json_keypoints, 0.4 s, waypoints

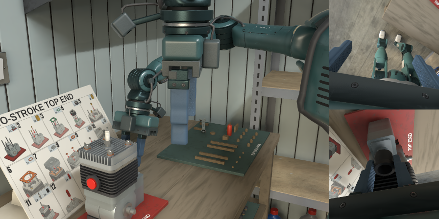R 531 -141 133, 11 30 -95, -94 35 0, 33. L 357 178 359, 0 0 -100, 0 -100 0, 110. Base. Camera 307 642 516, 16 -94 -29, -99 -17 0
{"right": {"points": [517.8, -176.5, 246.6, 555.7, -149.7, 132.8, 506.2, -131.5, 132.9]}, "left": {"points": [356.8, 178.5, 478.9, 357.0, 113.4, 359.0, 356.7, 243.4, 358.9]}, "base": [0.0, 0.0, 0.000]}

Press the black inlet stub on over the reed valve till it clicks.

{"right": {"points": [518.1, -176.3, 239.6, 540.0, -144.6, 125.5, 521.2, -137.7, 125.6]}, "left": {"points": [356.8, 178.6, 478.9, 356.9, 113.5, 358.9, 356.7, 243.5, 358.9]}, "base": [-0.1, -0.1, 0.000]}
